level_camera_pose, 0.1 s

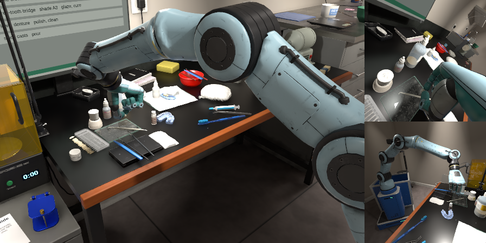R -187 487 867, 1 100 -1, 42 0 91, 0, tips 21 46 127, 22 66 129, 8 52 81, -11 49 72, -26 48 65. Camera 542, 0 50 86, 100 -1 0
R453622467501600499542500591000t500500500i500500500m500500500r500500500l500500500

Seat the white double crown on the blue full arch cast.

R461620471500600500514500599000t501502499i500497499m500501498r499501499l500500499
